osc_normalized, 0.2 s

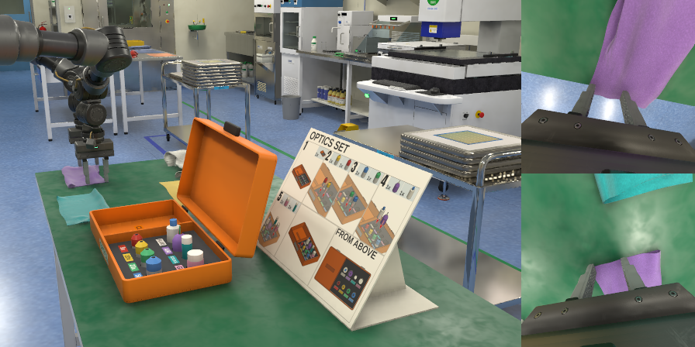R 488 -45 18, 0 0 -100, -93 38 0, 46. L 576 158 18, 0 0 -100, -93 38 0, 46. Base. Camera -403 -1617 543, 69 67 -28, 69 -72 0

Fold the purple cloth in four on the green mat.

[-0.012, -0.019, 0.096, 0.001, 0.002, 0.015, 0.17, 0.007, 0.024, 0.089, -0.010, 0.011, 0.014, 0.16, 0.000, 0.000, 0.000]
